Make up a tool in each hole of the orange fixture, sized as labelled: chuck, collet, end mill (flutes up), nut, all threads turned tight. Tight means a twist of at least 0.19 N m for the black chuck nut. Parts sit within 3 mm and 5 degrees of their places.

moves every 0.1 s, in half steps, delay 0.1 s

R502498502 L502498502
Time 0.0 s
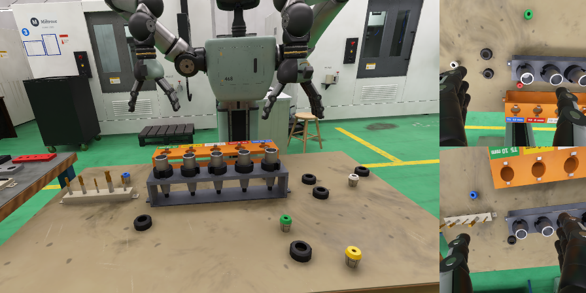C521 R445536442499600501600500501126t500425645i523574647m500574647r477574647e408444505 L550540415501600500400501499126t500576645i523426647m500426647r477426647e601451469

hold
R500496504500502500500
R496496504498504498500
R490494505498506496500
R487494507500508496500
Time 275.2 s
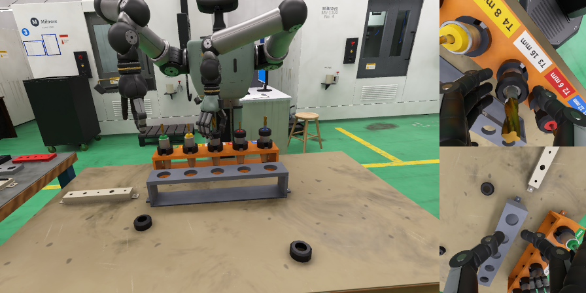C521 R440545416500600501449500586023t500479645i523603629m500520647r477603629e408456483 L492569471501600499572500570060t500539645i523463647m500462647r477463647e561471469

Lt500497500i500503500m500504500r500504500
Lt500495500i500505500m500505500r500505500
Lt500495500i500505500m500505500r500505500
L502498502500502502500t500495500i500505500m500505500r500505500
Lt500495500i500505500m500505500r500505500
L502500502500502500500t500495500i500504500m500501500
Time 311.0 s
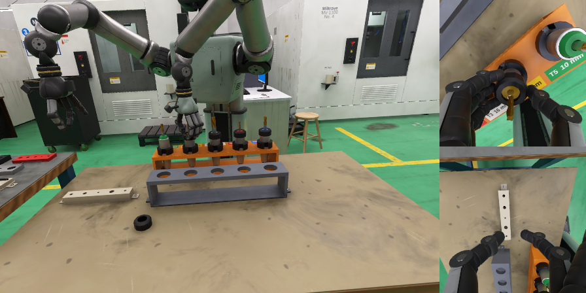C521 R374545433500600500489500599023t500479645i523603629m500520647r477603629e373456506 L467570469501600500432500574042t500528645i523479645m500468647r477477645e518455434

L502500504498614502500
L502500504500614502500e499490508
L502500504500614500500
L502500502500614500500
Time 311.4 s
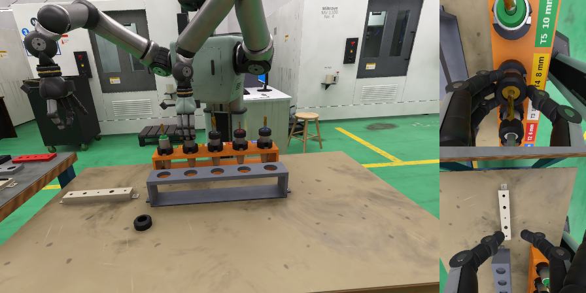C521 R374545432500600500489500599023t500479645i523603629m500520647r477603629e373456506 L467570469501600499512500599042t500528645i523479645m500468647r477477645e517451437

L502500502500606502500
L502500502500564502500e502496504
L502500502500522500500
L500500502
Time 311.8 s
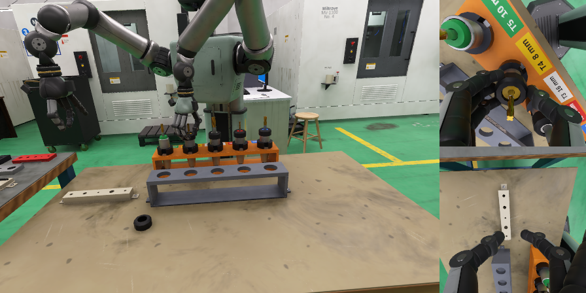C521 R374545432500600500489500599023t500479645i523603629m500520647r477603629e373456506 L468570469500600499567501574042t500528645i523479645m500468647r477477645e518449439

hold
Lt500484495i500503499m500516496r500507498
Lt500494499i500501500m500505499r500502499
L500500500502498500500t500501500i500499500m500499500r500499500
L500498500
L500498498500498500500i500499500m500499500r500499500
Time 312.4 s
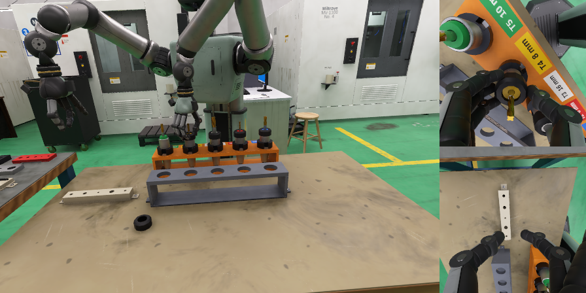C521 R374545433500600500489500599023t500479645i523603629m500520647r477603629e373456506 L468570469500600500567500574045t500530645i523479645m500467647r477476645e517449439

L500496498t500500499i500498500r500499500
L500496498500496500500t500502500i500496500m500497500r500497500
L500496500500492502500t500505500i500490501m500494500r500492501
L502498500500480502500t500508500i500488501m500492500r500489501
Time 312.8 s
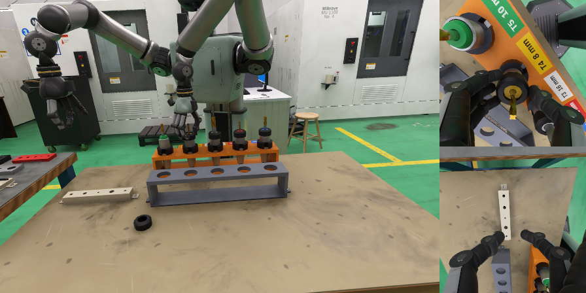C521 R374545433500600500489500599023t500479645i523603629m500520647r477603629e373456506 L467569469501600500566500575049t500533645i523476645m500466647r477474645e518449439

L502500502500444500500t500508500i500490501m500495500
L502500502500406498500t500504500i500494501m500499500e499508492
L504500502500388498500t500501500i500497500m500501500r500497500
L504498502500384500500i500498500m500502500
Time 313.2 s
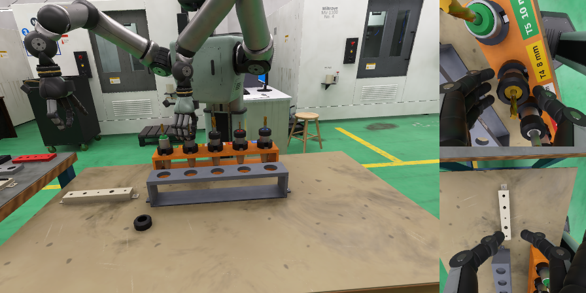C521 R374546432500600500489500599023t500479645i523603629m500520647r477603629e373456507 L467569469500600500531500595062t500540645i523465646m500460647r477464646e518450437

L502498502500386500500t500499500m500502500e505512487
L502500502502386500500m500502500
L502500502500384500500e503512490
L502498502500384500500
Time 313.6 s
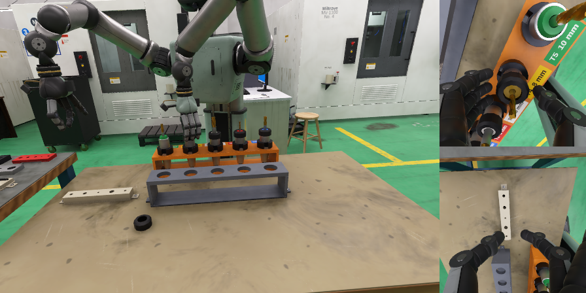C521 R374545433500600500489500599023t500479645i523603629m500520647r477603629e373456507 L467569469501600500447500585060t500540645i523463646m500462647r477463646e519453435

L502498502500386500500e503512490
L504500502500384500500
L502500502500384500500e503512490
L502500502500384500500
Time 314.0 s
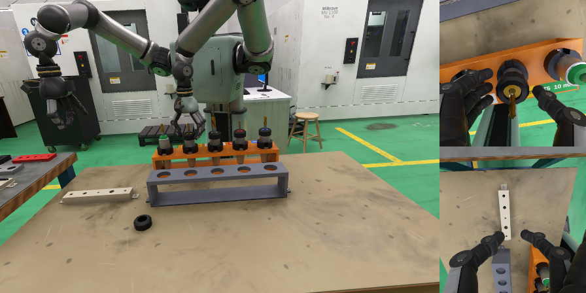C521 R374545433500600500489500599023t500479645i523603629m500520647r477603629e373456507 L467569469500600500401500514060t500539645i523463646m500462647r477463646e520456433

L502500502500384500500
L502500502502384500500e503512492
L502498500502384500500
L502498502500384500500
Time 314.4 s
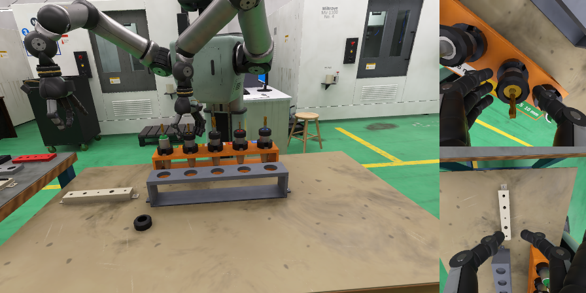C521 R374545432500600500489500599023t500479645i523603629m500520647r477603629e373456507 L467569469500600500426500432060t500539645i523463646m500462647r477463646e520459431

L502498502500386498500e499514492
L502500502500386498500
L502500502500386500500e501512494
L502500502500384500500
